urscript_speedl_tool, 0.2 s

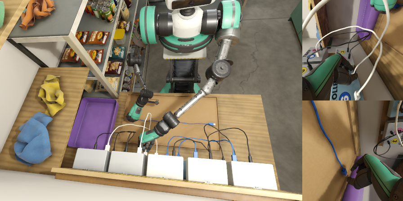R -280 989 339, -71 71 6, -9 0 -100, 10, tips 15 29 124, 15 64 126, 7 43 74, -10 40 66, -21 39 60. L -144 827 104, -18 68 -71, 98 12 -14, 0, tips 18 -38 124, 16 -54 125, 6 -43 73, -10 -40 65, -22 -39 58. Base. Camera 1034, -13 90 41, 99 14 0

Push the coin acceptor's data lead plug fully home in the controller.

speedl(in_tool([0.000, 0.000, 0.000, 0.00, 0.00, 0.00]), a=5) # right
rq_move(229) # right
set_thumb([0.000, 0.000, 0.000]) # right
set_index([0.000, 0.000, 0.000]) # right
set_middle([0.000, 0.000, 0.000]) # right
set_ring([0.000, 0.000, 0.000]) # right
set_little([0.000, 0.000, 0.000]) # right
speedl(in_tool([-0.015, 0.010, 0.018, 0.00, 0.00, 0.00]), a=5) # left
rq_move(254) # left
set_thumb([0.004, -0.026, -0.016]) # left
set_index([0.005, 0.027, -0.016]) # left
set_middle([0.000, 0.000, -0.006]) # left
set_ring([0.000, 0.000, -0.006]) # left
set_little([0.005, 0.000, -0.001]) # left
set_base([-0.002, 0.000, 0.00])
